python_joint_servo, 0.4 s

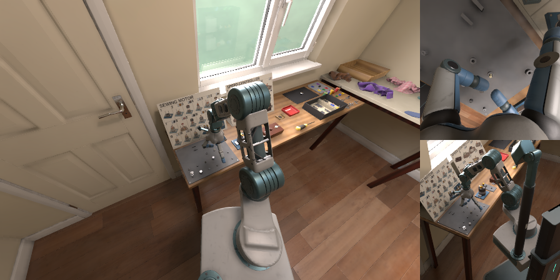R joints 5 -29 28 115 0 37 90, 553 128 787, 0 0 -100, 39 -92 0, 12, tips 0 -15 128, 124 0 138, 0 16 128, -124 0 138. Torso joints 529. Base. Head -1 50. Camera 17 162 1497, 64 -1 -77, -1 -100 0
arm.servo_j([0.090, -0.502, 0.494, 2.000, 0.000, 0.649, 1.576])
arm.gripper.move(0.012)
arm.move_thumb(0.000, -0.015, 0.128)
arm.move_index(0.124, 0.000, 0.138)
arm.move_middle(0.000, 0.016, 0.128)
arm.move_ring(-0.124, 0.000, 0.138)
torso.move(0.529)
base.move(0.000, 0.000, 0.000)
head.move(-0.011, 0.874)

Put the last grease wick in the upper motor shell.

arm.servo_j([0.088, -0.498, 0.539, 2.000, 0.000, 0.604, 1.575])
arm.gripper.move(0.013)
arm.move_thumb(0.000, -0.016, 0.128)
arm.move_index(0.123, 0.000, 0.138)
arm.move_middle(0.000, 0.017, 0.128)
